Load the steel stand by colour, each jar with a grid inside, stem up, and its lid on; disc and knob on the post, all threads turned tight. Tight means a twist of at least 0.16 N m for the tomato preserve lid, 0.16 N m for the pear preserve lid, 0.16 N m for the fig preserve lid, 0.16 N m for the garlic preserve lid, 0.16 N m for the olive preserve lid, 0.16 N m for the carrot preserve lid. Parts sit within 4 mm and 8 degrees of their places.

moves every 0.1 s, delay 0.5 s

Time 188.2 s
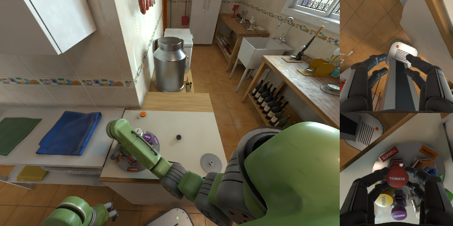C547 R449665330500600500416500554032t518478646i518527646m482526646r482478645e509629289 L436665260500600500567500574040t518528647i518472646m482472646r482528647e466624192

Ri503468488m503468486r503529488
Ri503468488m503468486r503529488
Ri503468488m503468486r503529488
Ri503468488m503468486r503528488
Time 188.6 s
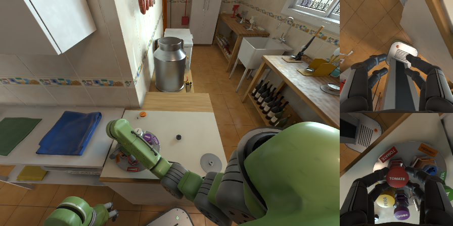C547 R449665330500600500421500561033t518478646i518527646m482526646r482478645e508630289 L436665260500600500567500574040t518528647i518472646m482472646r482528647e466624192

R502500499500504500500i503468488m503468486r503528488
R502500499500508500500i503468488m503468486r503528488
R502500499500510500500i503468488m503468486r503528488
R501500499500510500500i503468488m503468486r503528488
R502500499500507500500i503468488m503468486r503528488
Ri503469488m503468486r503528488
